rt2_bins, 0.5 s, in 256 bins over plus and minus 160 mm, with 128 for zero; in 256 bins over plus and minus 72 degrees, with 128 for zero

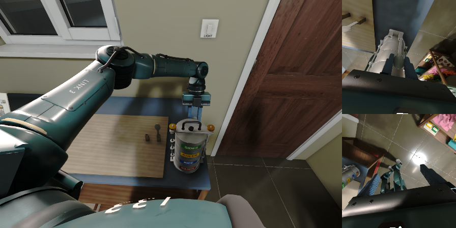R 281 -380 380, 0 1 -100, -48 -88 -1, 110. L 532 103 186, -31 -13 -94, 36 -93 0, 28. Base. Head 23 43. Camera 106 32 612, 67 29 -68, 39 -92 0

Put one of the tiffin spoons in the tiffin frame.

0 128 128 128 128 128 128 0 120 125 116 128 128 128 255 128 128 128 128 128
